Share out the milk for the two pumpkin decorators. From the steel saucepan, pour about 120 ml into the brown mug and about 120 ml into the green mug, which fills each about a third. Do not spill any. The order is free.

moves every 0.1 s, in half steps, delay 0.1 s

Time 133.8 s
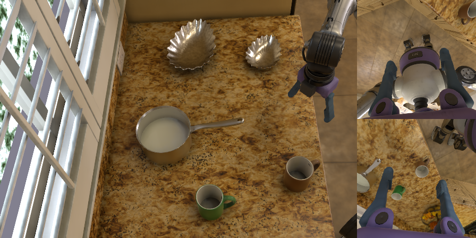C557 R563737407500600500569500427100e597703476 L626712333500600500432500573100e693672293

hold
R498500501500498500500
R496500501499496503500e507492500
R485502503499486506500e506496501
R474504508501474509497e499506503
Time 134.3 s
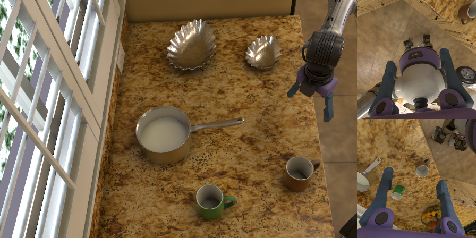C557 R562737407498600499571501429100e598702476 L626712333500600500432500573100e693672293

R460508513503460515500e495516506
R445512516504446519494e498516508
R435516518506438523500e498520511
R430518519511432526494e490534514
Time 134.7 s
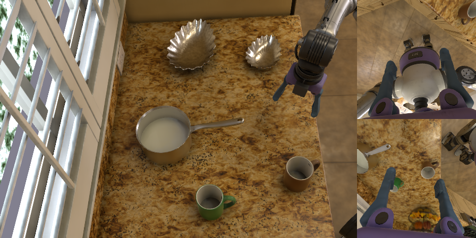C557 R552739410487599499590511458091e597705477 L626712333500600500432500573100e693672293

R429522520515430529500e484546516
R429526520516432528492e487548516
R430528519521434527500e492540513
R431532520525434529493e504528512
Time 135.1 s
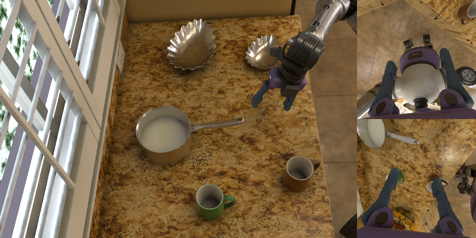C557 R536744414468595498594532510077e594714481 L626712333500600500432500573100e693672293

R431534520526436528500e512518514
R431536520529438528493
R430540522534440528500
R430544522536440528495
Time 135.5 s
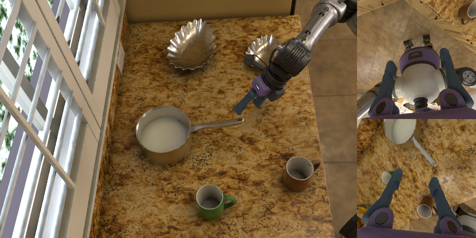C557 R521752419450586497569542559063e596719483 L626712333500600500432500573100e693672293

R429548520539442529500
R429552520542444529497
R431554520544446528500
R436554520544452528500
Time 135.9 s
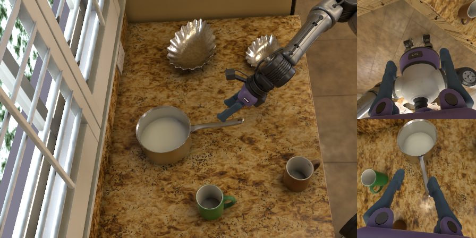C557 R505763424434575497528528592055e596719484 L626712333500600500432500573100e693672293

R445548516539460524500
R457538512532470519500
R474526508521480512500
R486514505510490508500
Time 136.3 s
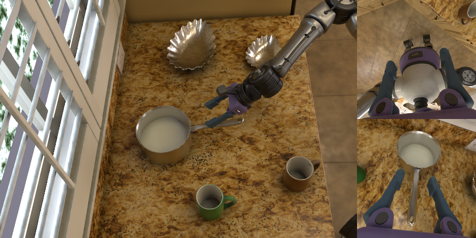C557 R493773427423564496496502600055e593720482 L626712333500600500432500573100e693672293

R494506502
hold
R500500500500500500500
hold
hold
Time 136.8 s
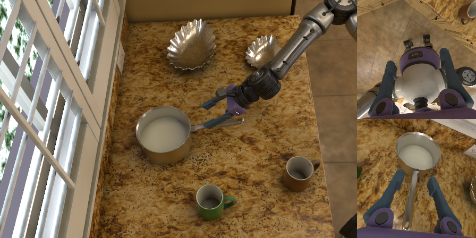C557 R493774427422563496495500600055e593720482 L626712333500600500432500573100e693672293

R497506499
R493516500
R486532500
R480544502500498500492
R480550502
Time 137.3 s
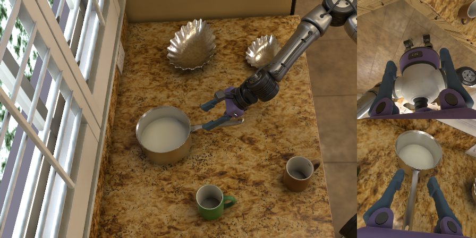C557 R490779427422563496495500600055e590723481 L626712333500600500432500573100e693672293

R482552502500500500486
R488544501
R496532501
R500520500
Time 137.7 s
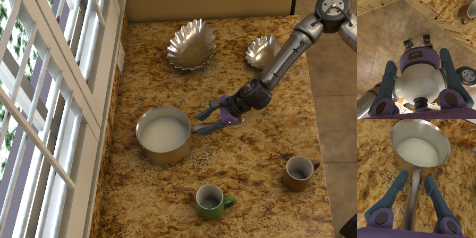C557 R487789428422563495494500600040e587727480 L626712333500600500432500573100e693672293

hold
hold
R500498500500500500460
hold
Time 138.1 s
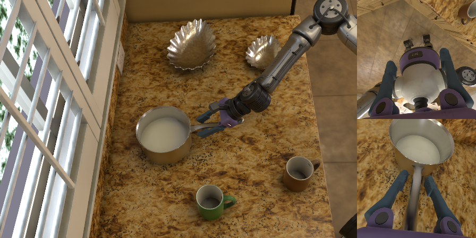C557 R487791428422563495494500600040e586728480 L626712333500600500432500573100e693672293

hold
hold
hold
hold
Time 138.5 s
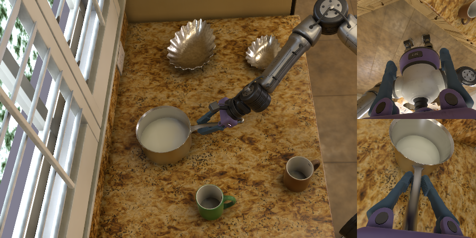C557 R487791428422563495494500600019e586728480 L626712333500600500432500573100e693672293

hold
hold
L500498500
R500490500e501492502 L500488500e500488500
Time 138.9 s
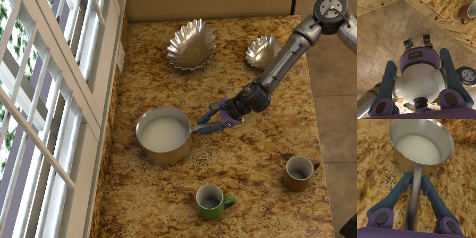C557 R487791428422563495494500600019e586728480 L626712333500600500432500573100e693672293

R500472500e500474500 L500474500e500470500
R500452500e501458502 L501460502e500460500
R504442499e504454502 L504450499e498458501
R500438500e504454502 L504450499e498458501
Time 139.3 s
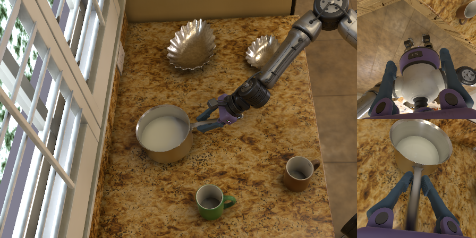C557 R487786428425566495494500600019e586723480 L625705333500600500432500573100e693667293

R498442501e504454502 L503456498e500458500
R498448501e504458502 L502462499e500458500
R500460500e501462502 L503470501e501460497
R502478499e500478500 Le501476497
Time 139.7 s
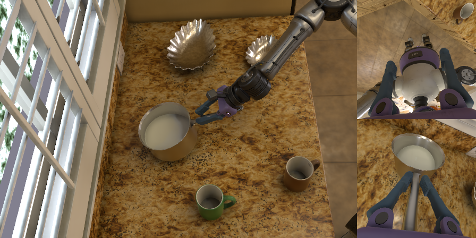C557 R486774428423563495494500600002e586713480 L625695333500600500432500573100e693657293

R500502500e500504500 L500502500e500504500
hold
hold
hold
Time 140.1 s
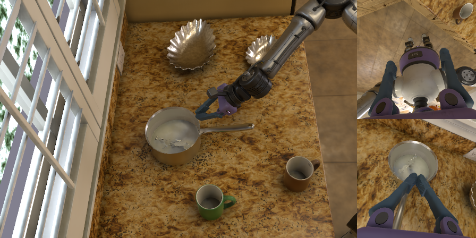C557 R486774428422563495494500600000e587712480 L625695333500600500431500573100e693656293

hold
hold
hold
R500500500
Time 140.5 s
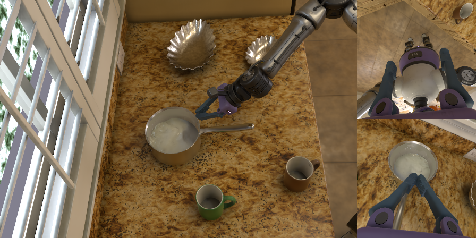C557 R486773428422563495494500600000e587711480 L626695333500600500432500573100e693655293

hold
hold
hold
L500500500
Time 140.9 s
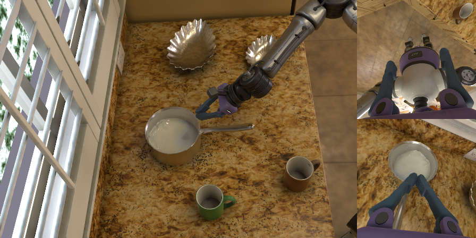C557 R487773428422563495494500600000e587711480 L626695333500600500432500573100e693655293

hold
hold
hold
hold
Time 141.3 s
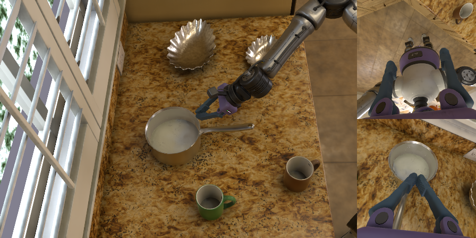C557 R487773428422563495494500600000e587711480 L626695333500600500432500573100e693655293

hold
hold
hold
hold
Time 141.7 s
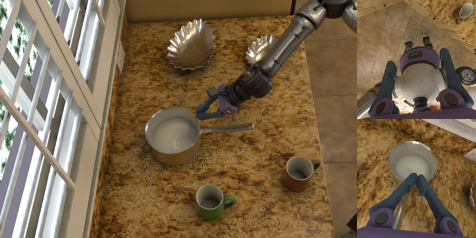C557 R487773428422563495494500600000e587711480 L626695333500600500432500573100e693655293

hold
hold
hold
hold
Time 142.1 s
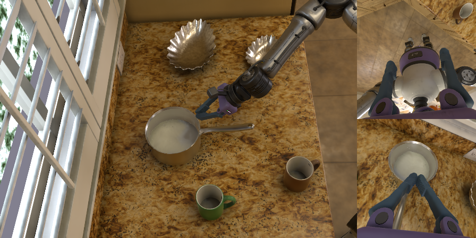C557 R487773428422563495494500600000e587711480 L626695333500600500432500573100e693655293

hold
hold
hold
hold
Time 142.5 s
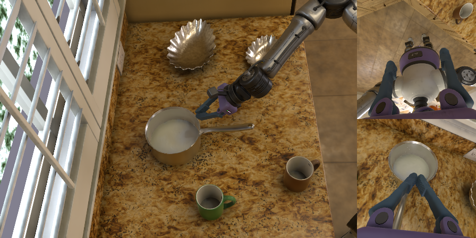C557 R487773428422563495494500600000e587711480 L626695333500600500432500573100e693655293

hold
hold
hold
hold
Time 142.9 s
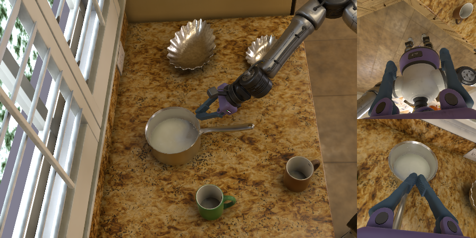C557 R487773428422563495494500600000e587711480 L626695333500600500432500573100e693655293

hold
hold
hold
hold
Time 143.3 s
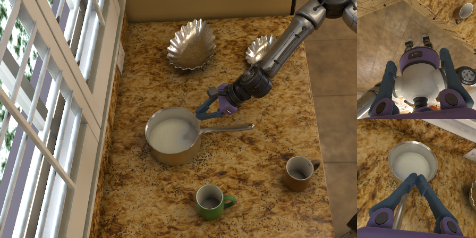C557 R487773428422563495494500600000e587711480 L626695333500600500432500573100e693655293

hold
hold
hold
hold
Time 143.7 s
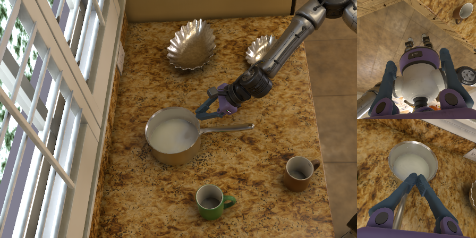C557 R487773428422563495494500600000e587711480 L626695333500600500432500573100e693655293

hold
hold
hold
hold
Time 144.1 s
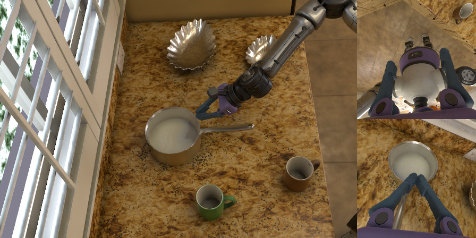C557 R487773428422563495494500600000e587711480 L626695333500600500432500573100e693655293

hold
hold
hold
hold
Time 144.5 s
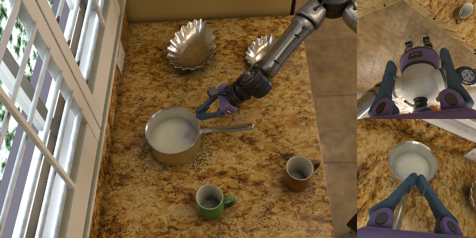C557 R487773428422563495494500600000e587711480 L626695333500600500432500573100e693655293

hold
hold
hold
hold
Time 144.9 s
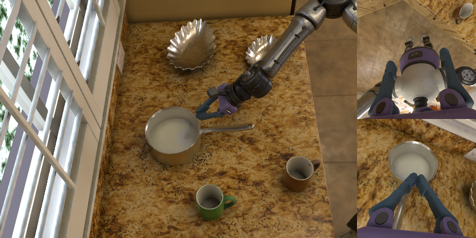C557 R487773428422563495494500600000e587711480 L626695333500600500432500573100e693655293

hold
hold
hold
hold
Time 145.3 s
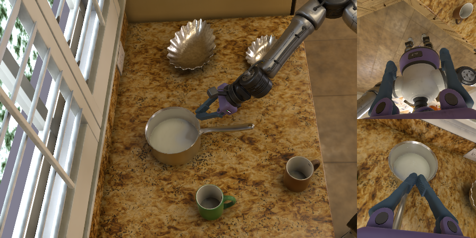C557 R487773428422563495494500600000e587711480 L626695333500600500432500573100e693655293

hold
hold
hold
hold
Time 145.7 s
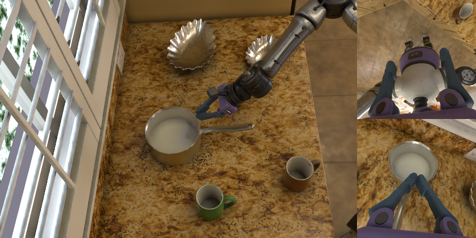C557 R487773428422563495494500600000e587711480 L626695333500600500432500573100e693655293

hold
hold
hold
hold
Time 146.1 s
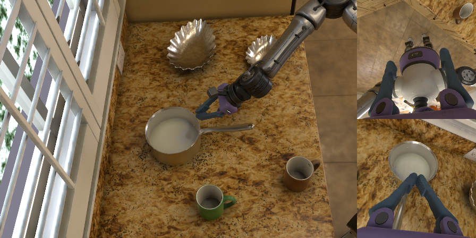C557 R487773428422563495494500600000e587711480 L626695333500600500432500573100e693655293

hold
R504502499499502498525
R512504496501502497540
R526506492500504493540
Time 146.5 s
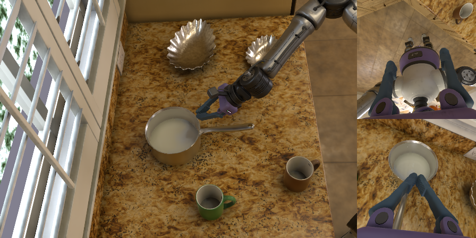C557 R487774428423563496495501600000e587711480 L626695333500600500432500573100e693655293

R540510487499508488540
R543512485501508487523
R541512486502508489500
R530510491502506492500
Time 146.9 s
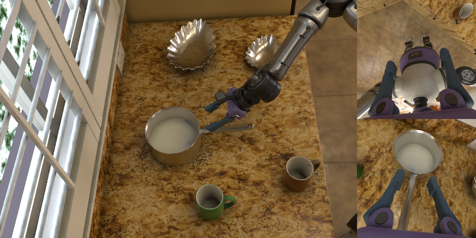C557 R496776425428569500500500600055e587710480 L626695333500600500432500573100e693655293

R515504494501502494500
R505502497
R502502499499500498500
hold
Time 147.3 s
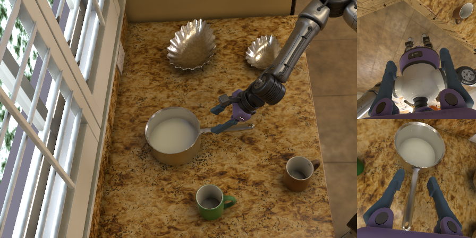C557 R499777424430572502502500600055e587710480 L626695333500600500432500573100e693655293

hold
R497506499
R493516500
R488528501
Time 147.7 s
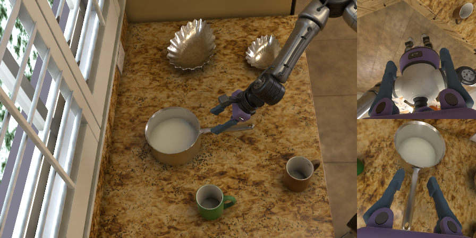C557 R498778424430572501502500600055e587710480 L626695333500600500432500573100e693655293

R485536503
R484544501
R486546500500498500491
R488544501
